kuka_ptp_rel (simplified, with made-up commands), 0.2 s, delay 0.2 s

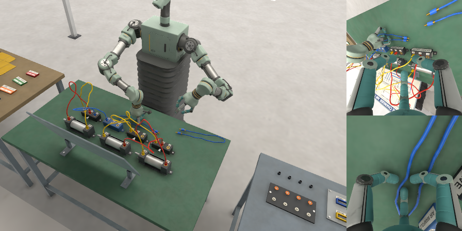R joints 73 6 -105 85 -132 86 -104, 447 34 -1, 0 0 -100, 96 -29 0, 27, tips 0 -21 132, 19 11 132, -19 10 132. L joints 29 55 0 113 140 -130 13, 428 328 241, 19 -51 -84, -28 79 -55, 40, tips 0 28 146, 24 -14 146, -24 -14 146. Torso joints 438. Base. Camera 1383 710 1234, -64 -28 -71, -45 89 6

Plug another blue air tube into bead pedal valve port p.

R: PTP_REL {A1 -0.06, A2 -0.06, A3 -0.02, A4 -0.24, A5 0.07, A6 -0.09, A7 -0.13}
R: GRIP(14.2)
R: SET_thumb({thumb_x 0.0, thumb_y 1.2, thumb_z 0.2})
R: SET_index({index_x -2.2, index_y -1.6, index_z 0.5})
R: SET_middle({middle_x 2.6, middle_y -1.3, middle_z 0.6})
L: PTP_REL {A1 0.08, A2 -0.04, A3 -0.08, A4 -0.12, A5 -0.02, A6 -0.04, A7 -0.03}
L: GRIP(39.9)
